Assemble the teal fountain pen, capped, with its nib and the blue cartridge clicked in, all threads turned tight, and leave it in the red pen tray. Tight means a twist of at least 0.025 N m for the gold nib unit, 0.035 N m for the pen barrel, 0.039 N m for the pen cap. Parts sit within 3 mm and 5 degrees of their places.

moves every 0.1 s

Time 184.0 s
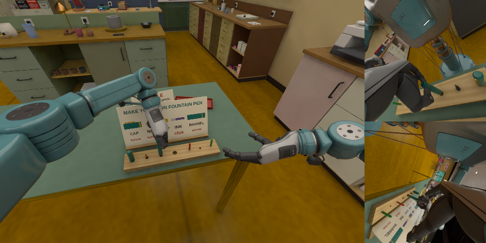C543 R545591322445543571421500439096t515490623i521603625m504606626e634551252 L481607336500600501445499584004t517467606i518441607m506455562e437551298 E494543

R471498501505496505500t500517501i500489500m500489499 L500478500
R460498501508494507500t500512500m500489500 L500470500
R453498501509494509500t500511500i501493499m500488500 L500463500e496479500
R450498502509494510500t500513500i501489500m500488500 L500457500e498475501
R449497502510493510500t500515500i500488500m500488500 L500456500500500500500e500476500
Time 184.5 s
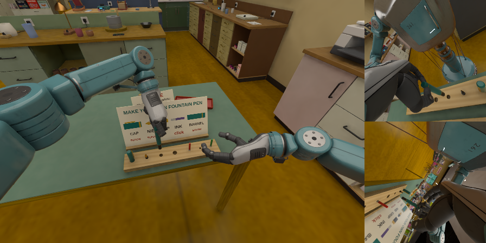C543 R523589323433525570427499431060t515512625i521587625m504587625e626570261 L481590336500600501445499583005t517467607i518441607m506455562e435542299 E494543

R448497502510493509500i500488500m500488500 L500460500e502479499
R449497503510493509500t500502500i500488500m500488500 L500470500
R450498505509494509500t500501500i500495500m500495500 L500481500500500500500
R456499509506496507500t500502500i500495500m500495500 L501492500
R462499513504497504500i500499500m500499500 L500498500
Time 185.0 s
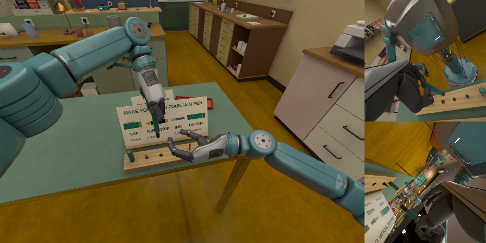C543 R496587326423502564436500423037t515521625i521573625m504573625e605589272 L481576336500600501445499584005t517467607i518441607m506455562e436535299 E494543

R467499518t500501500i500498500m500498500 L500500500
R471500520t500502500i500498500m500499500 Lt501497498i501504498
R478500518t501506499i500495499m500497499
R485500513t500501500i500499500m500499500
R492500506t500499500
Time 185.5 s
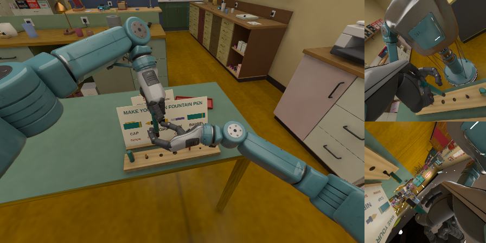C543 R482586335422500563437500422028t515526624i521568625m504570625e591592282 L481576336500600501445499584004t518467606i518440607m506455562e436535299 E494543

hold
hold
hold
hold
R500501502501500501500t500503500i500497500m500497500
R499502502502501501500t500505500i500495500m500495500
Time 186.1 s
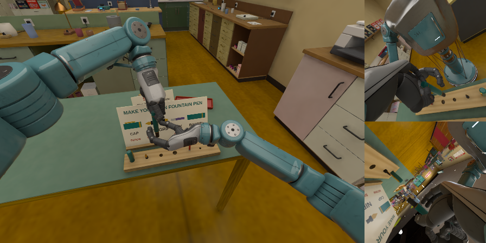C543 R481587335422499563437500422031t515524624i521570625m504570625e590593282 L481576336500600501445499584004t518467606i519440607m506455562e436535299 E494543

R499502501502501501500i500495500m500495500
Rt500505500i500495500m500495500
Rt500504500i500495500m500495500
Rt500504500i500495500m500495500
Rt500504500i500494500m500495500
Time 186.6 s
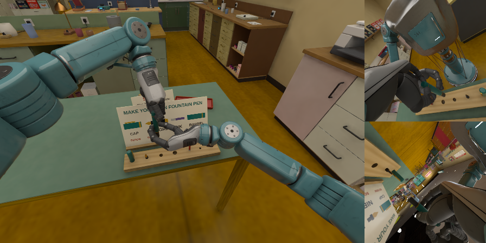C543 R481587335423497564436501423016t515531624i521562626m504562625e589594281 L481576336500600501445499584004t518467606i519440607m506455562e436535299 E494543

Rt500504500i500494500m500495500
Rt500501500i500499500m500499500
Rt501510497i499494497m500497498
Rt502520493i499489495m500495497
Rt502525490i499485493m500492496
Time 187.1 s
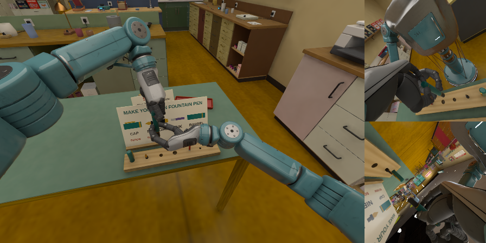C543 R481587335423497564436501423011t515533624i521559625m504560625e589593281 L481576336500600501445499584004t518467606i518440607m506455562e436535299 E494543

hold
Ri499484494m500491496
hold
Rt499507500i500498501m500494501
Rt501517495m501494500
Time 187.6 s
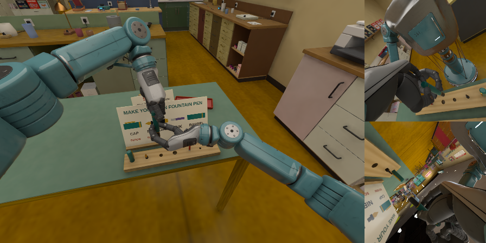C543 R481587336423498564436501423010t515534624i521559626m503560626e589593281 L481576336500600501445499584004t518467606i518440607m506455562e436535299 E494543

Ri500498500m501494500
Rt501516495m501492499
Ri500495498m501491498
Rt501514496i500493498
Ri500494498
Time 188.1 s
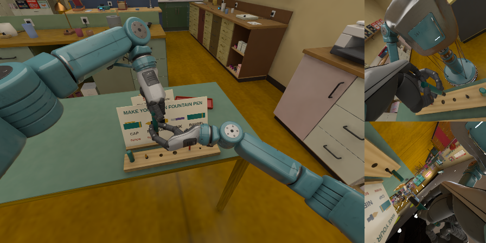C543 R481587335423497564436501423010t516535625i521562627m505560629e589593281 L481576336500600501445499584004t518467606i519440607m506455562e436535299 E494543

hold
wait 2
Lt500499499i500502499
L500498500t500501500i500501500
L500491500i500499500
L500483500t500502500i500498500
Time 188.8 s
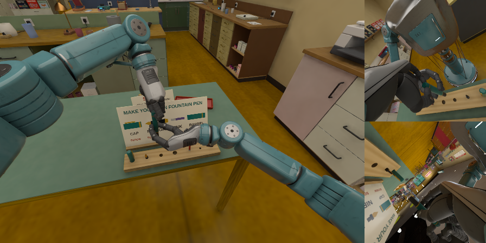C543 R481587335423497564436501423010t516535625i522562627m505560629e590593281 L481574336500600501445499584006t518468606i518440608m506455562e437534299 E494543

L498479499500497500500t500502500i500497500
L495481498500494500500t500503500i500497500
R501499500497500501500 L490488498500488500500t500503500i499496500m500501504
R502499499494501502500 L487495498500484500500m500501506
R504499497490502504500e506500497 L485499497500482500500m500499507e463500493
